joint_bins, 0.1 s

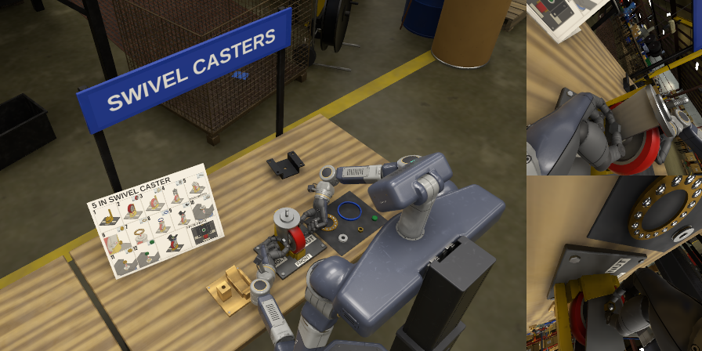R joints 41 67 -104 65 140 -78 121, 449 -42 80, 0 100 0, -68 0 -73, 7, tips 13 30 124, 15 61 126, 7 45 64, -10 41 57, -22 41 51. L joints 95 24 -114 91 108 -36 11, 450 31 76, 0 -100 0, -96 0 27, 7, tips 18 -31 107, 19 -61 108, 6 -45 63, -10 -43 56, -22 -42 51. Torso joints 572. Base. Camera -301 733 1472, 54 -44 -72, -63 -77 -1

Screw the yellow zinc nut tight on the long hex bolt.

143 126 128 151 107 154 110 27 128 127 128 128 130 128 128 128 128 128 128 128 128 128 128 128 128 128 128 128 128 128 0 128 128 128 128 128 128 128 128 128 128 128 128 128 128 128 128 128 128 128
